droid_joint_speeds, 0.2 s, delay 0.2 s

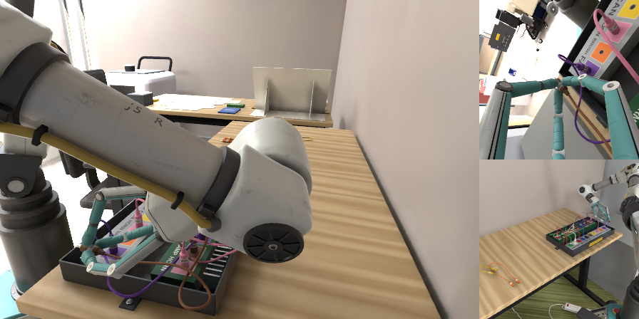R joints 53 112 -72 93 -53 113 -160, 161 -496 81, -63 56 -54, 40 -36 -84, 9, tips 0 -9 198, 11 5 199, -11 5 199. Torso joints 153. Base. Camera 187 -887 346, 44 82 -36, 89 -46 2

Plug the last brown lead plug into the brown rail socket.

[-0.02, -0.06, -0.06, -0.03, -0.02, -0.08, -0.03, 1.00, 0.000, 0.000, 0.000, 0.000, 0.000, 0.000, -0.005, 0.001, 0.002, 0.000, 0.000, 0.000, 0.00]
